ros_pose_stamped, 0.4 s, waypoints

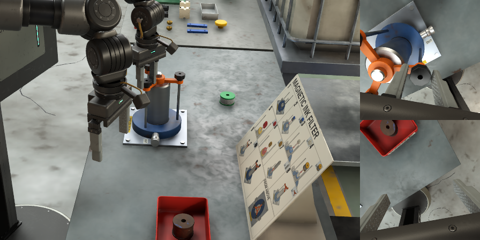R 563 -266 283, 0 0 -100, 0 -100 0, 110. L 446 166 197, 0 0 -100, -36 -93 0, 40. Base. Camera 1039 -1116 947, -30 80 -53, 92 38 5
right_pose: {position: {x: 0.5632, y: -0.2664, z: 0.2831}, orientation: {x: -1.000, y: 0.000, z: 0.000, w: 0.000}}
right_gripper: {position: 0.1100}
left_pose: {position: {x: 0.4456, y: 0.1657, z: 0.1973}, orientation: {x: -0.983, y: 0.184, z: 0.000, w: 0.002}}
left_gripper: {position: 0.0397}
base: {forward: 0.0000, left: 0.0000, turn_left: 0.000}

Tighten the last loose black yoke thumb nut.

right_pose: {position: {x: 0.5633, y: -0.2665, z: 0.2830}, orientation: {x: -1.000, y: 0.000, z: 0.000, w: 0.000}}
left_pose: {position: {x: 0.4450, y: 0.1663, z: 0.1971}, orientation: {x: -0.983, y: 0.183, z: 0.000, w: 0.002}}
left_gripper: {position: 0.0000}
